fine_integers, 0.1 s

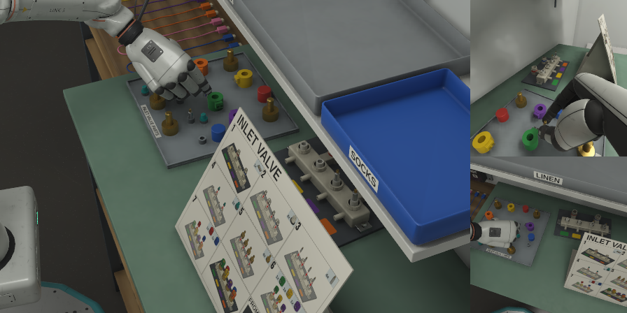R 605 233 93, 52 17 -84, 34 -94 2, 0, tips 21 53 176, 23 80 178, 9 62 92, -14 58 82, -31 58 73. Base. Camera 407 -1131 1130, 14 72 -68, 98 -22 -3
60496,23262,9309,-28937,-5108,-8717,0,2117,5343,17616,2279,7952,17796,940,6181,9182,-1374,5828,8159,-3071,5824,7343,0,0,0

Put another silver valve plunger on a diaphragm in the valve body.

63907,18360,9704,-28987,-5023,-8856,0,2220,6199,17377,2374,7145,17534,938,6271,8964,-1431,5939,8053,-3038,5848,7255,-12,24,1
